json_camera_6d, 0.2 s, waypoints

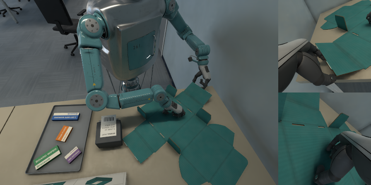R 197 135 767, 0 63 78, 97 19 -16, 29, tips 15 17 107, 16 79 107, 6 43 74. L 388 -44 855, -24 73 64, -54 -64 54, 31, tips 15 -16 124, 13 -81 125, 6 -44 74. Base. Camera 1464, 0 -62 -78
{"right": {"position": [0.197, 0.135, 0.767], "rotation": [0.244, -0.757, 0.606, 0.970, 0.188, -0.156], "gripper": 0.029, "thumb": [0.015, 0.017, 0.107], "index": [0.016, 0.079, 0.107], "middle": [0.006, 0.043, 0.074]}, "left": {"position": [0.388, -0.044, 0.855], "rotation": [-0.805, 0.221, -0.550, -0.544, -0.644, 0.538], "gripper": 0.031, "thumb": [0.015, -0.016, 0.124], "index": [0.013, -0.081, 0.125], "middle": [0.006, -0.044, 0.074]}, "base": [0.000, 0.000, 0.000]}

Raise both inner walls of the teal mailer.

{"right": {"position": [0.195, 0.138, 0.773], "rotation": [0.243, -0.758, 0.605, 0.970, 0.191, -0.151], "gripper": 0.031, "thumb": [0.018, 0.015, 0.107], "index": [0.016, 0.079, 0.108], "middle": [0.006, 0.043, 0.075]}, "left": {"position": [0.369, -0.044, 0.835], "rotation": [-0.819, 0.200, -0.538, -0.515, -0.670, 0.535], "gripper": 0.030, "thumb": [0.015, -0.016, 0.124], "index": [0.018, -0.076, 0.126], "middle": [0.006, -0.043, 0.074]}, "base": [0.000, 0.000, -0.001]}
